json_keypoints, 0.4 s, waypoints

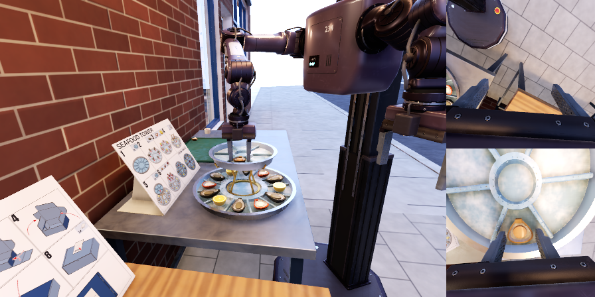R 436 10 188, 0 -1 -100, -90 44 0, 51. L 213 413 277, 0 0 -100, 0 100 0, 110. Base. Camera 663 727 482, -22 -92 -33, -97 25 -5
{"right": {"points": [435.7, 11.6, 308.4, 467.2, -5.1, 188.5, 403.9, 26.0, 188.3]}, "left": {"points": [213.1, 413.6, 397.4, 212.9, 478.3, 277.3, 212.9, 348.3, 277.6]}, "base": [0.0, 0.0, 0.000]}

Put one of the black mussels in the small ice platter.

{"right": {"points": [436.1, 10.4, 314.5, 467.7, -6.3, 194.6, 404.3, 24.8, 194.4]}, "left": {"points": [213.1, 413.8, 397.3, 213.0, 478.7, 277.3, 213.0, 348.7, 277.4]}, "base": [0.2, 0.6, 0.000]}
